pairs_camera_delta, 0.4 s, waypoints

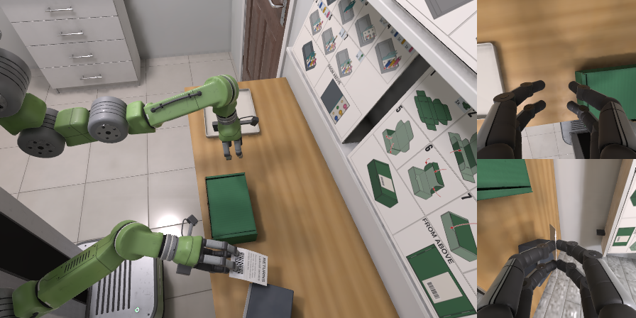R -14 257 700, 92 29 26, 38 -52 -76, 0, tips 18 -6 145, 18 5 146, -18 5 146, -18 -6 146. L -13 -33 935, 13 58 80, 2 81 -59, 36, tips 18 26 147, 18 -26 147, -18 -25 146, -18 26 146. Base. Camera 862, 4 -59 -81

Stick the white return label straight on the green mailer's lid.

R: position x=-30 y=-115 z=+89 rotation rx=+0.5 ry=-6.9 rz=-9.5 thumb thumb_x=+0 thumb_y=+15 thumb_z=-8 index index_x=+0 index_y=-23 index_z=-13 middle middle_x=+0 middle_y=-24 middle_z=-14 ring ring_x=+0 ring_y=+21 ring_z=-12 | L: position x=+0 y=+0 z=+0 grip=-1 thumb thumb_x=+0 thumb_y=+0 thumb_z=+0 index index_x=+0 index_y=+0 index_z=+0 middle middle_x=+0 middle_y=+0 middle_z=+0 ring ring_x=+0 ring_y=+0 ring_z=+0 | base forward=+0 left=+0 turn_left=+0.0
